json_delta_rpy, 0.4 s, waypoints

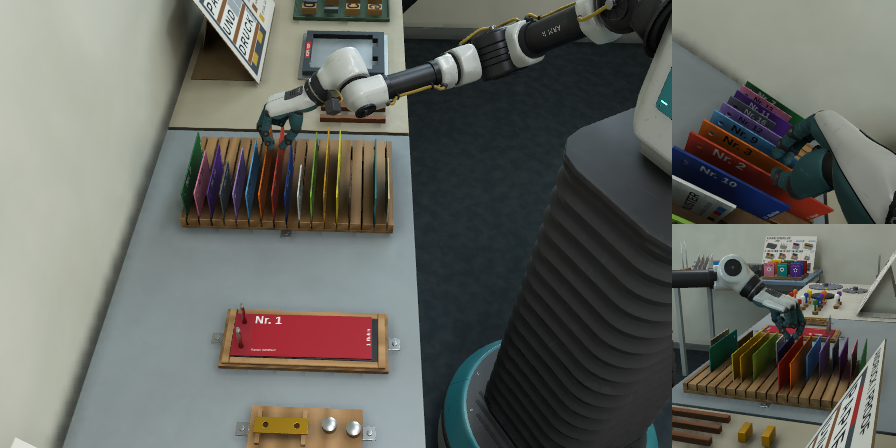R 489 -563 934, 24 -3 -97, 85 -48 22, 9, tips 15 35 124, 24 59 126, 7 59 125, -10 40 66, -21 39 59. Base. Camera 874 447 1853, -31 -60 -74, -89 46 0

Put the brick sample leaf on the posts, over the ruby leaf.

{"arm": {"position": {"x": -1.9, "y": -0.9, "z": -37.7}, "rotation": {"roll": 0.0, "pitch": -0.1, "yaw": 0.0}, "thumb": {"thumb_x": 0.1, "thumb_y": -0.1, "thumb_z": 0.0}, "middle": {"middle_x": 0.0, "middle_y": -0.3, "middle_z": 0.8}, "little": {"little_x": -0.2, "little_y": 0.1, "little_z": -0.5}}, "base": {"forward": -0.1, "left": 0.0, "turn_left": 0.0}}
